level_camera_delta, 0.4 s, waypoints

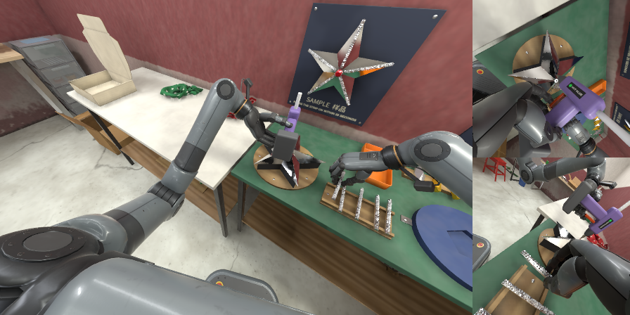R 344 440 285, 0 100 0, -86 0 50, 5, tips 17 36 123, 25 59 124, 6 57 124, -13 55 121. L 158 318 395, 92 -3 -38, -6 -100 -6, 39, tips 17 -23 123, 27 -88 125, 6 -67 125, -15 -70 121. Base. Camera 1344, 0 75 66, 100 0 0

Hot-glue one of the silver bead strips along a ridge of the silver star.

R501493500500500500495t501514495i499492497m500497499r500498499 L501500499500500500485t500489498i500506500m500508497r500500500 B500500500
